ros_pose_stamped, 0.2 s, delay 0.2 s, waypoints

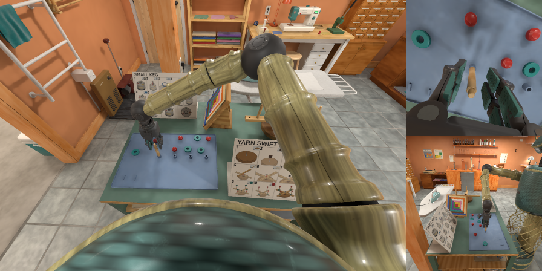R 597 284 911, 0 -1 -100, 11 -99 1, 40. Base. Head 3 50. Camera 127 4 1563, 64 4 -77, 6 -100 0
pose: {position: {x: 0.5972, y: 0.2838, z: 0.9109}, orientation: {x: 0.998, y: 0.056, z: 0.001, w: 0.003}}
gripper: {position: 0.0401}
base: {forward: 0.0000, left: 0.0000, turn_left: 0.000}
head: {pan: 0.057, tilt: 0.875}

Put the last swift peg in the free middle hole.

pose: {position: {x: 0.5973, y: 0.2838, z: 0.9114}, orientation: {x: 0.998, y: 0.055, z: 0.001, w: 0.003}}
gripper: {position: 0.0090}
head: {pan: 0.067, tilt: 0.870}
